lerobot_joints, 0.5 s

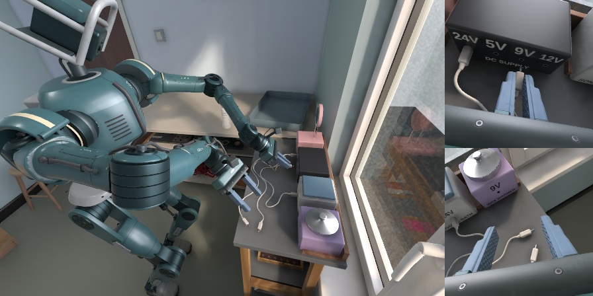R joints 96 18 -119 108 45 -88 -53, 509 -107 123, 67 -32 -67, -44 -90 0, 60. L joints 75 33 -104 84 -156 45 83, 639 151 46, 75 -8 -66, -9 -100 1, 11. Torso joints 346. Base. Camera 537 -511 620, -19 78 -59, 98 16 -10
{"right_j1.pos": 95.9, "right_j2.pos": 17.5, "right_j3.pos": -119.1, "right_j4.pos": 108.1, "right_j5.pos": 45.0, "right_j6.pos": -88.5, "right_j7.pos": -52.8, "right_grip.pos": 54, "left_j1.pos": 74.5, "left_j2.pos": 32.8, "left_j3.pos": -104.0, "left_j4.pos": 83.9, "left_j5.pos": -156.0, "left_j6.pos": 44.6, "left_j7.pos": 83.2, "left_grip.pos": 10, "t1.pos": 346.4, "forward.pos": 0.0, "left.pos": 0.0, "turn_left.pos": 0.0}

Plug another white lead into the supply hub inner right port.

{"right_j1.pos": 95.9, "right_j2.pos": 17.5, "right_j3.pos": -119.1, "right_j4.pos": 108.1, "right_j5.pos": 45.0, "right_j6.pos": -88.4, "right_j7.pos": -52.8, "right_grip.pos": 54, "left_j1.pos": 74.7, "left_j2.pos": 30.4, "left_j3.pos": -103.7, "left_j4.pos": 78.9, "left_j5.pos": -153.6, "left_j6.pos": 42.4, "left_j7.pos": 80.7, "left_grip.pos": 0, "t1.pos": 346.5, "forward.pos": 0.2, "left.pos": 0.0, "turn_left.pos": 0.0}
